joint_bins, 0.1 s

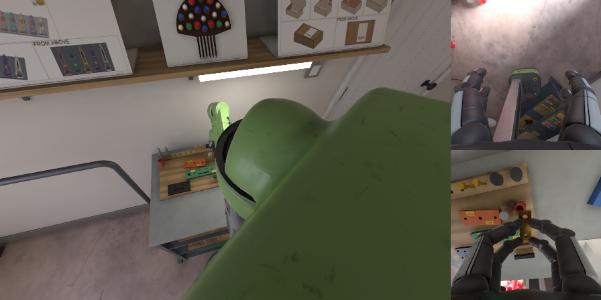R joints 49 1 51 54 133 132 -133, 386 -544 955, 2 1 -100, -81 -58 -2, 7, tips 19 -11 145, 18 12 145, -18 12 146, -18 -13 146. L joints 95 -29 91 53 65 -154 145, 47 570 1059, 0 0 -100, 100 -9 0, 126, tips 18 74 147, 18 -74 147, -18 -74 147, -18 74 147. Torso joints 822. Base. Head -60 52. Camera 69 -66 1662, 31 -54 -78, -87 -50 0

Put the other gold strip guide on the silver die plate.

138 132 129 123 128 129 120 0 128 128 128 128 128 128 128 128 128 128 128 128 128 128 128 128 128 128 128 255 128 128 128 128 128 128 128 128 128 128 128 128 128 128 128 128 128 128
